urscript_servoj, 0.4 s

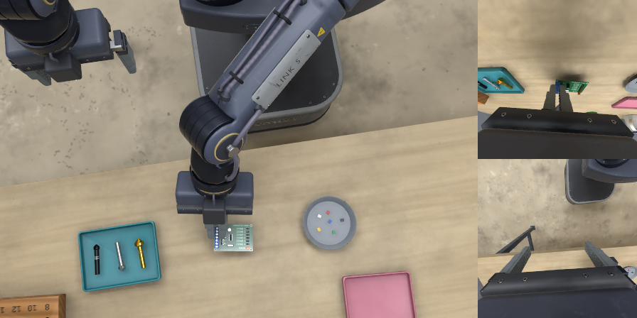R joints 11 -6 0 98 -20 84 -9, 334 -362 184, 0 0 -100, 0 100 0, 110. L joints -49 66 -5 57 -39 48 56, 578 -220 41, 55 -9 -83, 17 99 0, 7. Torso joints 421. Camera 592 -191 777, -17 3 -99, 15 99 1
servoj([0.1864, -0.1039, 0.0012, 1.7145, -0.3450, 1.4707, -0.1608]) # right
rq_move(0) # right
servoj([-0.8471, 1.1600, -0.0883, 1.0000, -0.6763, 0.8363, 0.9757]) # left
rq_move(240) # left
set_torso([0.421])

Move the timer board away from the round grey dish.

servoj([0.1820, -0.1053, 0.0060, 1.7202, -0.3514, 1.4625, -0.1583]) # right
rq_move(93) # right
servoj([-0.8931, 1.0630, -0.1896, 1.1290, -0.6697, 0.8842, 1.1738]) # left
rq_move(255) # left
